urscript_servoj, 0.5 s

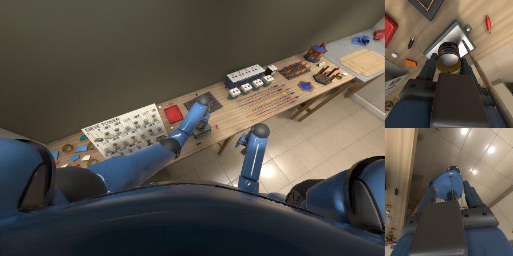R joints 14 -5 118 0 -113 11, 381 -292 142, 0 0 -100, -43 -90 0, 69. L joints -27 32 62 0 -94 4, 562 -35 113, 0 0 -100, -40 -92 0, 58. Torso joints 815. Base. Camera 96 3 883, 48 2 -87, 5 -100 0
servoj([0.2474, -0.0928, 2.0670, -0.0025, -1.9744, 0.1941]) # right
rq_move(69) # right
servoj([-0.4786, 0.5578, 1.0817, 0.0014, -1.6386, 0.0691]) # left
rq_move(98) # left
set_torso([0.815])
set_base([0.000, 0.000, 0.0000])

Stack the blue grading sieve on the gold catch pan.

servoj([-0.4775, 0.5555, 1.0662, 0.0013, -1.6204, 0.0679]) # left
rq_move(125) # left
set_base([0.000, 0.000, 0.0001])
